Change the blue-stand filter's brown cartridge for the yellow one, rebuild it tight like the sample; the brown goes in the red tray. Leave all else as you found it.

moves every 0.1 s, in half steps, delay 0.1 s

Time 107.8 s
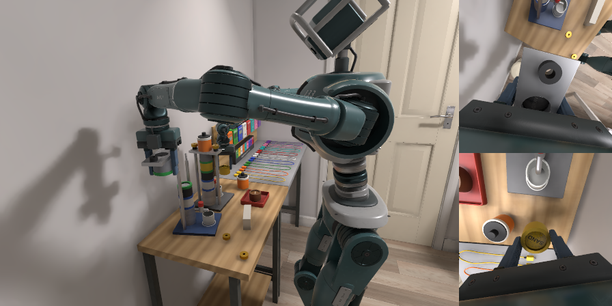C518 R487626563500600500400499505055e553536576 L447571421500600500599500486058e496514364

R545436414500482500500
R541438415500484500500
R539440412500486498500
R534442408500490498500e493476497
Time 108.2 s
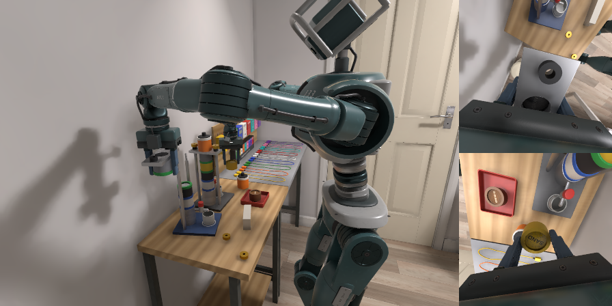C518 R497613545499600500400499493055e559531578 L447571421500600500599500486058e496514364

R529446405498494500500e477472488
R518454399e458476479
R503462396500502498500e435480469
R485474393500508498500e416480454
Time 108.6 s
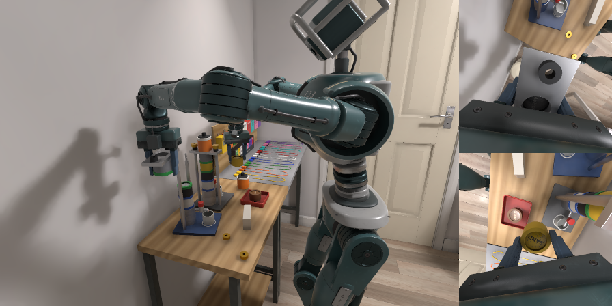C518 R503601525499600500401499488055e555526576 L447571421500600500599500486058e496514364

R470484394500512500500
R457488396498516500500
R447490400498518500500
R440494403500518502500
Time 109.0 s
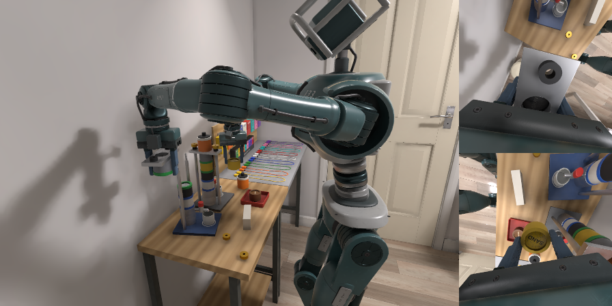C518 R497597503500600500400500496055e537523565 L447571421500600500599500486058e496514364

R434498408500518502500
R426498416498516502500e438500416
R418498430498512502500
R407496458500508502500
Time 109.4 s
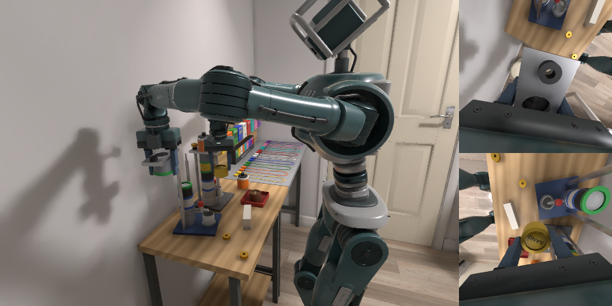C518 R484597483500600500400500509055e521523546 L447571421500600500599500486058e496514364

R399498482500506500500
R393502503
R397506515
R414512518
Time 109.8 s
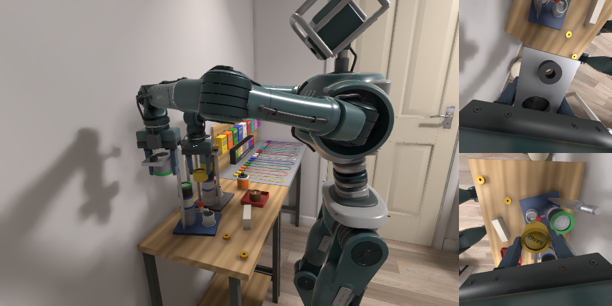C518 R463597477501600500401501514055e513527532 L447571421500600500599500486058e496514364

R438518515
R465522510
R487524506
R497522505
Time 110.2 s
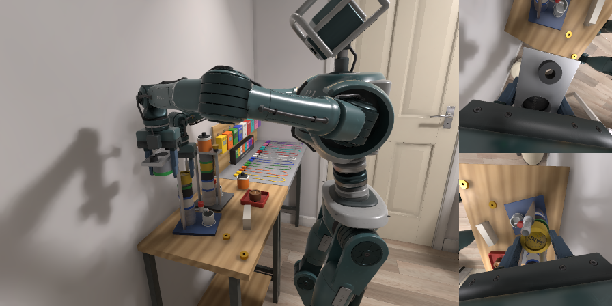C518 R450600479501600500401501514055e510532522 L447571421500600500599500486058e496514364

R501518504
R501520504
R501522504500500500500
R501522504
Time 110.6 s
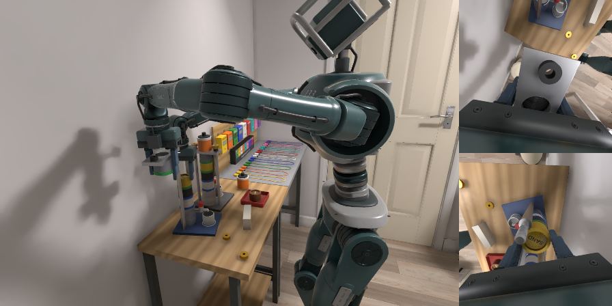C518 R449603479500600500401500514055e510533522 L447570421500600500599500486058e496514364

hold
hold
R501512504
R501504504500500500523
R501502504
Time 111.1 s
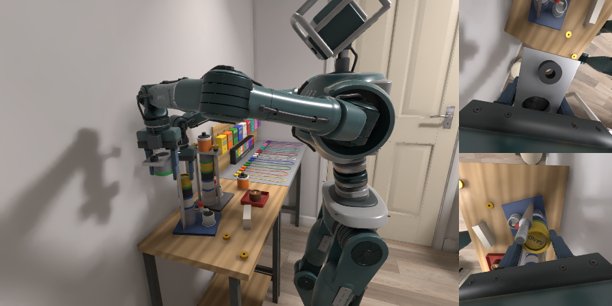C518 R449603479500600500401500514055e510533522 L447571421500600500599500486058e496514364

hold
hold
hold
hold
